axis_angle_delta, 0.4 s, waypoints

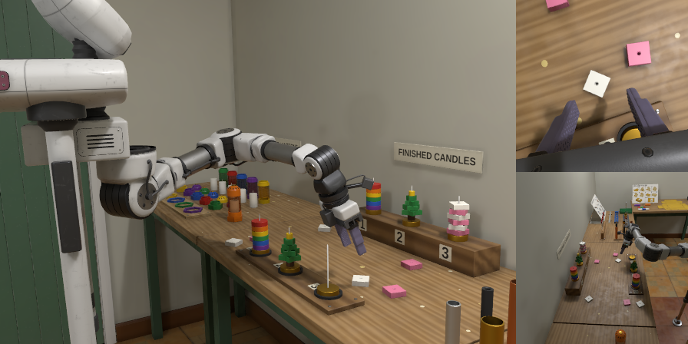R 741 -142 108, 37 0 -93, -1 -100 0, 60. Base. Camera 161 -1128 483, 32 93 -17, 94 -33 -3

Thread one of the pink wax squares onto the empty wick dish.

position: 6.4 -7.5 -4.9; rotation: -0.01 -0.09 -1.00 4.6
